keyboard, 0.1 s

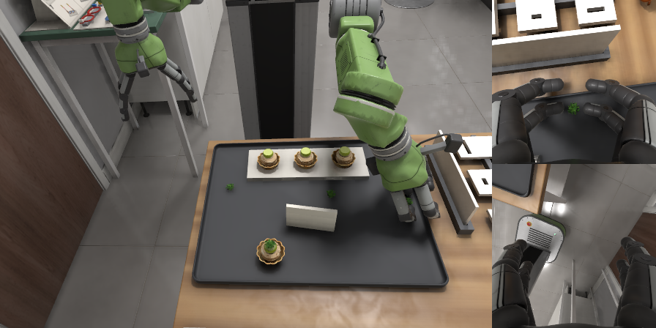R -234 427 593, 0 100 0, -95 0 -31, 126, tips 18 -74 147, 18 74 147, -18 74 147, -18 -74 147. L 267 520 358, 50 86 -11, -21 0 -98, 26, tips 18 21 131, 18 -21 130, -18 -21 131, -18 21 130. Base. Camera 1413, -7 73 67, 100 10 0

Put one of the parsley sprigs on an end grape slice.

L> x1 thumb 0 -2 0 index 0 2 0 middle 0 1 0 ring 0 -2 0
